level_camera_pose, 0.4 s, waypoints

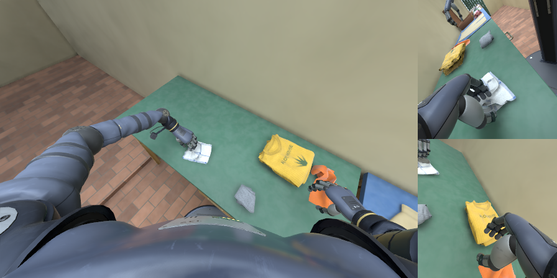R 390 546 84, -1 99 14, -7 -14 99, 45, tips 14 17 124, 21 77 125, 4 77 125, -13 77 122, -28 79 109. L -120 684 371, 8 100 -4, -88 9 46, 32, tips 15 -25 124, 21 -70 125, 4 -72 125, -13 -72 122, -28 -74 109. Base. Head 3 58. Camera 1527, 0 85 53, 100 0 0
R597636271499599514493486599045t500500500i500500500m500500500r500500500l500500500 L470671343508600496412509546032t500500500i500500500m500500500r500500500l500500500 B500500500 E500500

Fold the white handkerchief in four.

Ri500501500 L470676343508600496412509546032t500501500i500501500m500502500r500502500l501502500 B500500501 E499500
